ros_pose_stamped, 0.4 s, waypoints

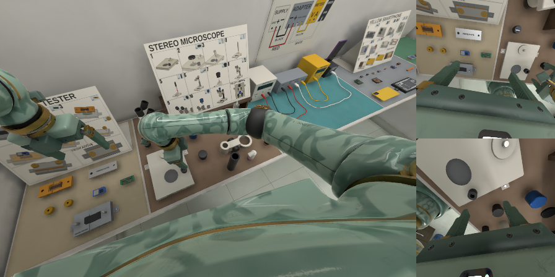R 379 11 98, -3 -21 -98, 99 -13 0, 76. L 407 276 247, 2 0 -100, 1 -100 0, 110. Base. Camera 133 -19 605, 50 -15 -85, -28 -96 0
right_pose: {position: {x: 0.3789, y: 0.0112, z: 0.0980}, orientation: {x: 0.747, y: 0.657, z: -0.079, w: 0.070}}
right_gripper: {position: 0.0760}
left_pose: {position: {x: 0.4066, y: 0.2758, z: 0.2470}, orientation: {x: -1.000, y: -0.004, z: -0.009, w: 0.000}}
left_gripper: {position: 0.1100}
base: {forward: 0.0000, left: 0.0000, turn_left: 0.000}

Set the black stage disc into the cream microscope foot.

right_pose: {position: {x: 0.4193, y: -0.0544, z: 0.1017}, orientation: {x: 0.532, y: 0.814, z: -0.128, w: 0.194}}
left_pose: {position: {x: 0.4066, y: 0.2759, z: 0.2469}, orientation: {x: -1.000, y: -0.004, z: -0.008, w: 0.002}}
base: {forward: 0.0004, left: 0.0001, turn_left: 0.000}
